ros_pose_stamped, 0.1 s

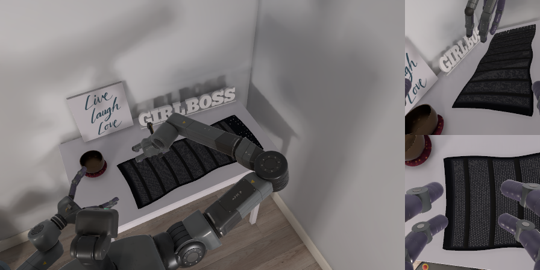R 612 -288 220, 50 17 -85, 7 -98 -16, 64, tips 22 -42 176, 22 42 176, -22 42 176, -22 -42 176. L 513 -43 248, 47 -88 -7, -82 -41 -39, 151, tips 22 88 176, 22 -88 176, -22 -88 176, -22 88 176. Camera -354 -99 1468, 58 -27 -77, -44 -90 -1
right_pose: {position: {x: 0.6121, y: -0.2878, z: 0.2203}, orientation: {x: -0.961, y: -0.011, z: -0.264, w: 0.088}}
right_gripper: {position: 0.0643}
right_thumb: {thumb_x: 0.0221, thumb_y: -0.0418, thumb_z: 0.1757}
right_index: {index_x: 0.0221, index_y: 0.0418, index_z: 0.1759}
right_middle: {middle_x: -0.0221, middle_y: 0.0418, middle_z: 0.1757}
right_ring: {ring_x: -0.0221, ring_y: -0.0415, ring_z: 0.1761}
left_pose: {position: {x: 0.5129, y: -0.0433, z: 0.2479}, orientation: {x: 0.540, y: -0.493, z: 0.643, w: 0.227}}
left_gripper: {position: 0.1513}
left_thumb: {thumb_x: 0.0221, thumb_y: 0.0876, thumb_z: 0.1759}
left_index: {index_x: 0.0221, index_y: -0.0877, index_z: 0.1758}
left_middle: {middle_x: -0.0221, middle_y: -0.0877, middle_z: 0.1758}
left_ring: {ring_x: -0.0221, ring_y: 0.0877, ring_z: 0.1758}

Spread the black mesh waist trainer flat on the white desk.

right_pose: {position: {x: 0.6064, y: -0.2969, z: 0.2388}, orientation: {x: -0.963, y: -0.019, z: -0.255, w: 0.081}}
right_gripper: {position: 0.0648}
right_thumb: {thumb_x: 0.0221, thumb_y: -0.0411, thumb_z: 0.1757}
right_index: {index_x: 0.0221, index_y: 0.0419, index_z: 0.1760}
right_middle: {middle_x: -0.0221, middle_y: 0.0424, middle_z: 0.1757}
right_ring: {ring_x: -0.0221, ring_y: -0.0409, ring_z: 0.1761}
left_pose: {position: {x: 0.5130, y: -0.0433, z: 0.2480}, orientation: {x: 0.540, y: -0.493, z: 0.643, w: 0.226}}
